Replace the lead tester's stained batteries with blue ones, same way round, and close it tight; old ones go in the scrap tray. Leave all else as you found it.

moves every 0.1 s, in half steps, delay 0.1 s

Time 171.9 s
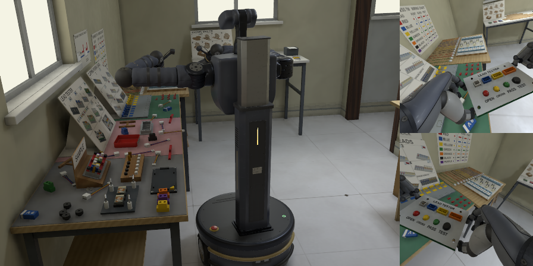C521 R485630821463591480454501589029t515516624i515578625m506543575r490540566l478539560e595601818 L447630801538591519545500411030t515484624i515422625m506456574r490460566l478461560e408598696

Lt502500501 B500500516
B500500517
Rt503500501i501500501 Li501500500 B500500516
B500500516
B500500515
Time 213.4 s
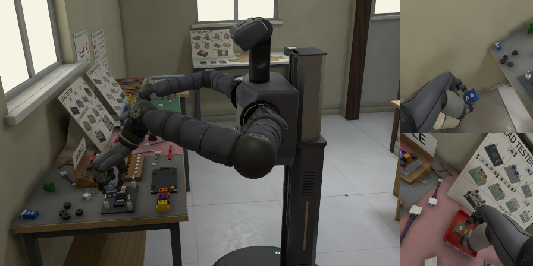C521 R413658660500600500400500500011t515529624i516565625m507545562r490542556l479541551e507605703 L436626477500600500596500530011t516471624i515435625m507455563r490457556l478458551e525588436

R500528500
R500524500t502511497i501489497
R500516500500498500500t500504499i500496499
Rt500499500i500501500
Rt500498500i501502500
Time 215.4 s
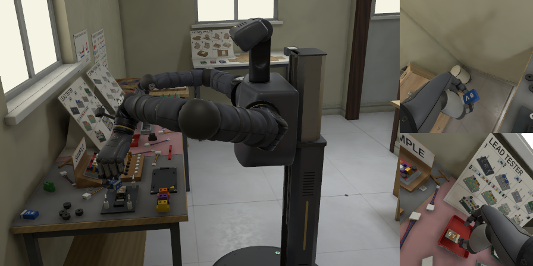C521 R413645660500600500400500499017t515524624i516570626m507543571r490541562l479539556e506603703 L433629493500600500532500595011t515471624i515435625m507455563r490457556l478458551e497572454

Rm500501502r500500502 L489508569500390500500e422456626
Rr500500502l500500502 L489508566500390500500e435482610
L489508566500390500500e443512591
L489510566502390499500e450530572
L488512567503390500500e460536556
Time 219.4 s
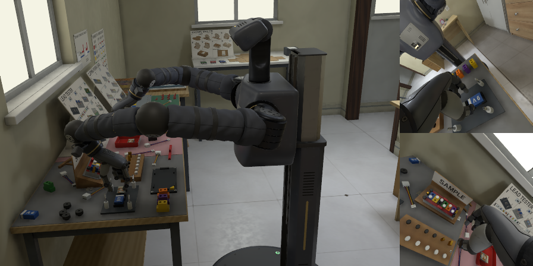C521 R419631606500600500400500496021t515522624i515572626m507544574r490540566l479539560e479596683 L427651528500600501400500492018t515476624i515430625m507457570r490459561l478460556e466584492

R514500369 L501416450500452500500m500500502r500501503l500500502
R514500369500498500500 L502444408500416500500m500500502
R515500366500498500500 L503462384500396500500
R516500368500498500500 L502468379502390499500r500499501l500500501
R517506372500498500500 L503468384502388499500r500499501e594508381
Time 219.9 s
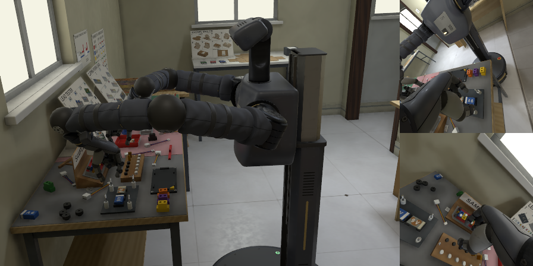C521 R423631573500600500400500495021t515522624i515572626m507544574r490540566l479539560e462592654 L427634511499600500420499441019t515476624i515429625m507457574r490461564l478460558e477575474

R515518379498498501500 L504466385500390500500r500499501e599518391
R511546403498498501500 L502470392500398500500r500500501l501501501e597520410
R508568434 L502474405502410499500e586520432
R503572469 L500478428500428500500
R499558493 L499484449499448498500
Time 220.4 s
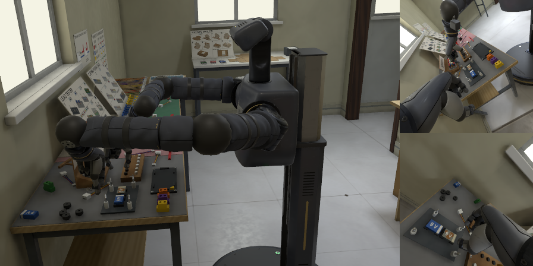C521 R426642543500600501400500493021t515522624i515572626m507544574r490540566l479539560e458596627 L428625479500600501512501401019t515476624i515429625m507457574r490460566l479461560e503578447

R501532502 L501490473499472498500
R501510502
hold
hold
R501522502
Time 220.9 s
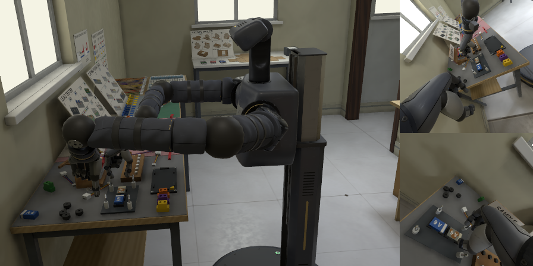C521 R426648543500600500400500493021t515522624i515572626m507544574r490540566l479539560e457600626 L428623474500600500530500405019t515476624i515429625m507457574r490460566l479461560e509579444

R501544502
R501548502
R500542500
R500538500
R500534500500498500500t500505500i500495500
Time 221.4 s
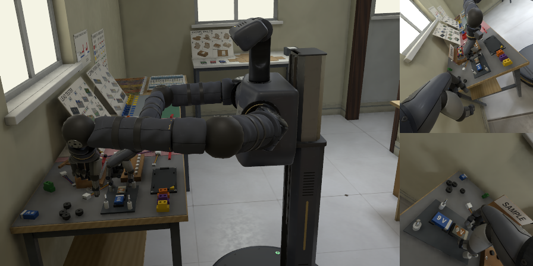C521 R426658543500600500400500493021t515522624i515572626m507544574r490540566l479539560e457604626 L428623474500600500529500404019t515476624i515429625m507457574r490460566l479461560e509579444

R501522502t500509500i500491500
Rt500505499i500495499m500500499r500500499l500500499
Rt500502500i500497500m500499500r499500500l501500500
Rt500503499i500495499
Rt501509498i501490498m500500498r500500498l500500498
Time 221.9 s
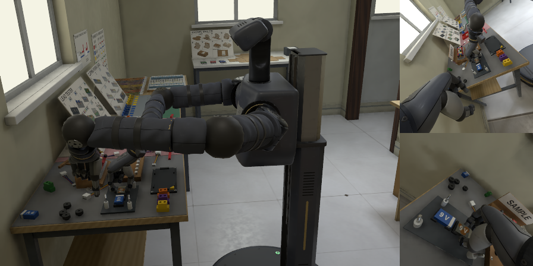C521 R426663543500600500400500492013t515527624i515566626m507544574r490540566l479539559e458607626 L428623474500600500529500404019t515476624i515429625m507457574r490460566l479461560e509579444

Rt501514496i502485495m500500497r500500497l500500497
R500496500t501514496m500500497
R500484500i502486496m500500497r500500497l501501497
R500468500m500500497r500500497
R500450500t501514496m500500497l501501498
R501434502m500500497r500500497l500500498
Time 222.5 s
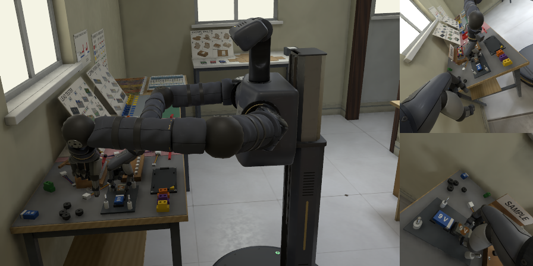C521 R426659543500600500400500492010t515529624i515564625m507544569r490540562l479540555e457605626 L428623474500600500529500404019t515476624i515429625m507457574r490460566l479461560e509579444

R499412508
R496398521m500500497r500501497l500500498
R492406553
R487428588m500500497r500501498l500501498
R482458613
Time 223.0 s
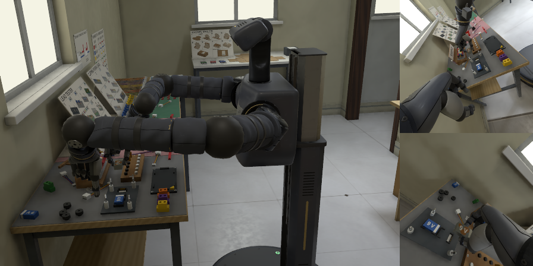C521 R425636549500600500400500492010t515529624i515565625m507544565r490541558l479540552e458593632 L428623474500600500529500404019t515476624i515429625m507457574r490460566l479461560e509579444

R480484625500502500500
R480498627m500501499r500502499l500501499
R480500627502502499500
R480500627502504499500
R480500627
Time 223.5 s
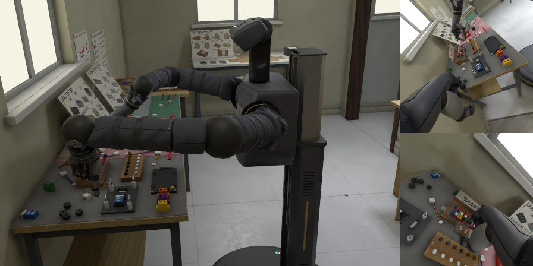C521 R420631582500600500400500494010t515529624i515565625m507544563r490542556l478542551e466592662 L428623474500600500529500404019t515476624i515429625m507457574r490460566l479461560e509579444

R480500627
R480500627500502500500
R480500627
R480500627502502499500
R480500627502504499500
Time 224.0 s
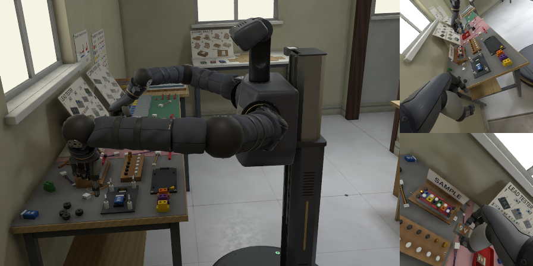C521 R415631617500600500400500496011t515529624i515565625m507545563r490543556l478542551e482595687 L428623474500600500529500404019t515476624i515429625m507457574r490460566l479461560e509579444

R479500626
R480500627500502500500
R482504626500502500500
R481520619
R482542608500502500500
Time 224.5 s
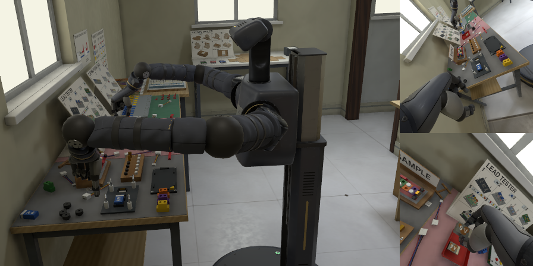C521 R409631652501600500400501498011t515529624i515565625m507545563r490543556l478542551e498598699 L428623474500600500529500404019t515476624i515429625m507457574r490460566l479461560e509579444

R488566574
R495580541501502502500
R499574514
R500556503
R502532499
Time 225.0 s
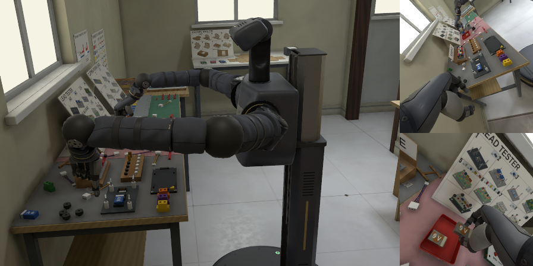C521 R406648670500600500400500499010t515529624i515565625m507545563r490543556l478542551e505604702 L428623474500600500529500404019t515476624i515429625m507457574r490460566l479461560e509579444

hold
hold
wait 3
R499498498
hold
hold
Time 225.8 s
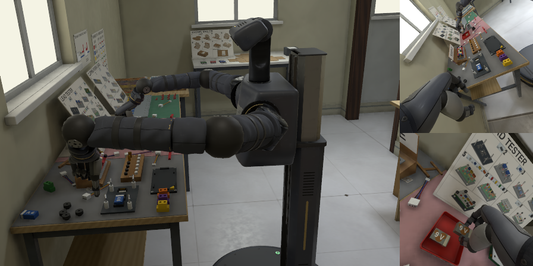C521 R407653670500600500400500499010t515529624i515565625m507545563r490543556l478542551e505605702 L428623474500600500529500404019t515476624i515429625m507457574r490460566l479461560e509579444

hold
R502518499
R503538497500498500500
R504542499
R503532500
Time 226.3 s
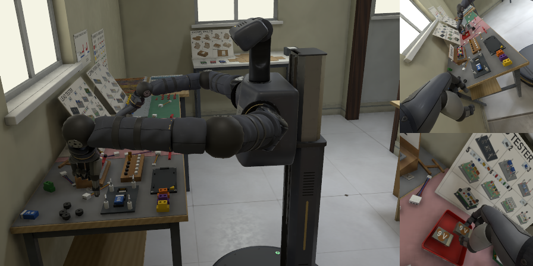C521 R407658669500600500400500498010t515529624i515565625m507545563r490543556l478542551e505606702 L428623474500600500529500404019t515476624i515429625m507457574r490460566l479461560e509579444

R502528499
R500524500t501510498i502489497
R500514500t500503499i500496499
Rt500499500i500501500
R500500500500498500500t500498500i500502500
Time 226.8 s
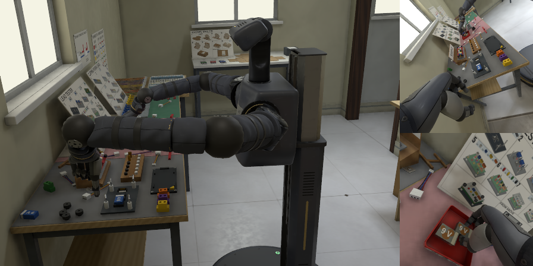C521 R407664669500600500400500498012t515528624i515565625m507545563r490543556l478542551e505608702 L428623474500600500529500404019t515476624i515429625m507457574r490460566l479461560e509579444

Rt500497500i500503500
Ri500503500
Rm500500501
R500496500m500499505r500497503l500499501
R500474500i500501500m500499506r500498506l501498505e501488502
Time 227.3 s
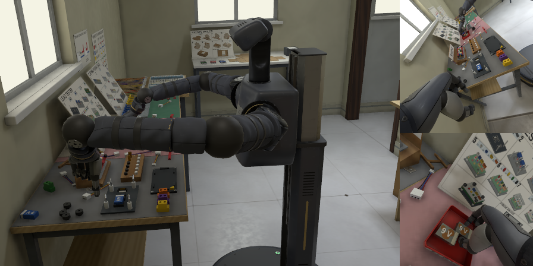C521 R407664669500600500400500497017t515525624i515569625m507545563r490543556l478542551e505608702 L428623474500600500529500404019t515476624i515429625m507457574r490460566l479461560e509579444

R502448499m499500506r500499505l501497505e503478503
R503424497t500499500m499500506r500500503l501499506
R508412488499502498500m499500505r500500502
R527418457499508498500m500499503r500500502l500500503
R546436426500512500500m500500502r500500502
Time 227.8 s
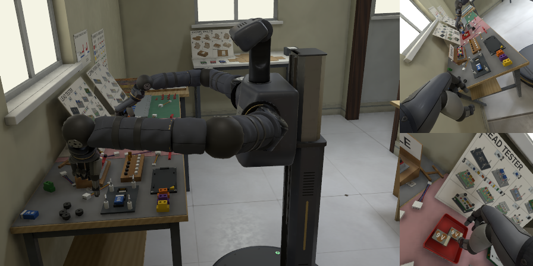C521 R408646667500600500400500499018t514524624i515570626m506543573r490541563l479539558e505603703 L428623474500600500529500404019t515476624i515429625m507457574r490460566l479461560e509579444

R556450410500514500500r500500502
R559458405500516500500r500500502l500500501
R559460405500516500500
R560462407499516498500r500500501
R557464412499514498500
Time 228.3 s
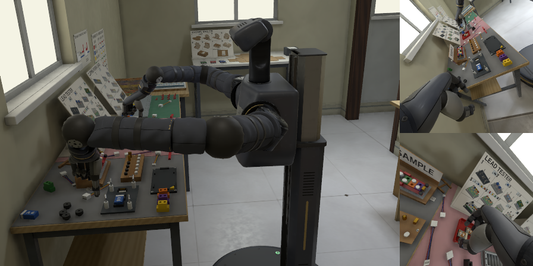C521 R422634645499600500401499512018t514524624i515570626m506543574r490541565l478539559e502599701 L428623474500600500529500404019t515476624i515429625m507457574r490460566l479461560e509579444

R549468421500512497500
R539474437502510499500e456474469
R530482452500508500500
R517490473
R505496491499502498500
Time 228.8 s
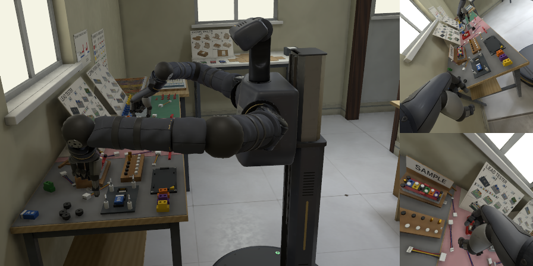C521 R435626625499600500403499523018t514524624i515570626m506543574r490540566l478539560e491594694 L428623474500600500529500404019t515476624i515429625m507457574r490460566l479461560e509579444

R500500500
hold
hold
hold
B500500497
B500500488
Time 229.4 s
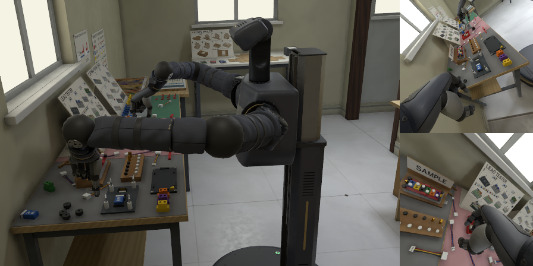C521 R435626625500600500403500523018t514524624i515570626m506543574r490540566l478539560e490593693 L428623474500600500529500404019t515476624i515429625m507457574r490460566l479461560e509579444

B500500475
L500500503 B500500462
R501500504 L498500504 B500500451
L498500504 B500500441
L500498503 B500500434
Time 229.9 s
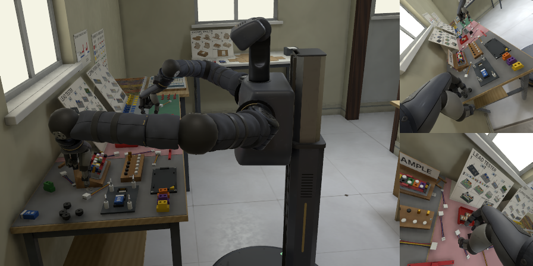C521 R443626641500600500407500536018t514524624i515570626m506543574r490540566l478539560e504593700 L416624492500600500517500401019t515476624i515429625m507457574r490460566l479461560e495579450

R501500502 B500500429
B500500426
L501500502 B500500425
B500500427
B500500431
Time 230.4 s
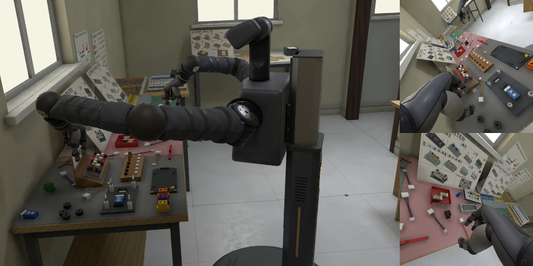C521 R467626670500600500420500560018t514524624i515570626m506543574r490540566l478539560e540593710 L399623535500600500489500401019t515476624i515429625m507457574r490460566l479461560e465579472

B500500438
B500500447
B500500457
L500500497 B500500468
R499500498 L499500496 B500500481
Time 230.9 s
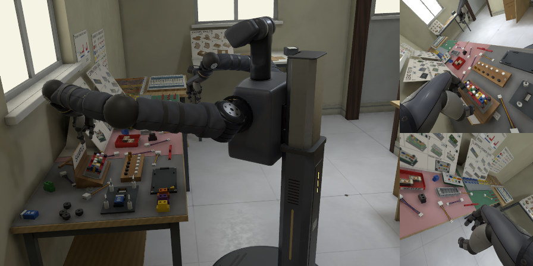C521 R489626687500600500434500575018t514524624i515570626m506543574r490540566l478539560e571593711 L395623568500600500469500405019t515476624i515429625m507457574r490460566l479461560e445579495

R497500497
L499500496
R499498498
hold
hold
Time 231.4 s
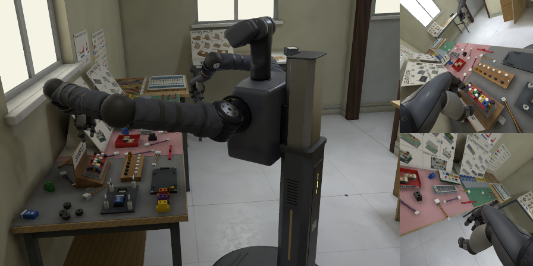C521 R491626688500600500436500577018t514524624i515570626m506543574r490540566l478539560e576593711 L395624571500600500467500406019t515476624i515429625m507457574r490460566l479461560e443579499

L494502477501498504500t500503500i500498500
L484506449503494510500t500505500i500496500
L476508424506492513500e524536444
L472508406505492516500
L468510394505490519500
